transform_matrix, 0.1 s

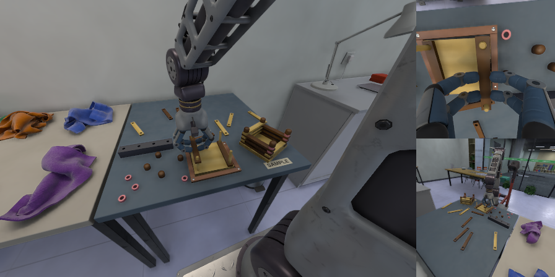R 675 86 53, 0 0 -100, 13 99 0, 15, tips 19 -16 129, 18 14 129, -18 15 129, -18 -16 129. Base. Head -20 39. Camera 330 161 376, 73 -27 -63, -34 -94 0
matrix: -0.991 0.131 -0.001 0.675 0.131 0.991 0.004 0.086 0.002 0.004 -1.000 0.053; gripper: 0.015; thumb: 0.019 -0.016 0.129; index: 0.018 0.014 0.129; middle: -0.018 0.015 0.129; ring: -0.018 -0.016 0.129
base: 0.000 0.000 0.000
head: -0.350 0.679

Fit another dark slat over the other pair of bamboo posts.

matrix: -0.991 0.131 -0.003 0.675 0.131 0.991 0.004 0.086 0.003 0.003 -1.000 0.023; thumb: 0.019 -0.017 0.129; index: 0.018 0.015 0.129; middle: -0.018 0.016 0.129; ring: -0.018 -0.017 0.129
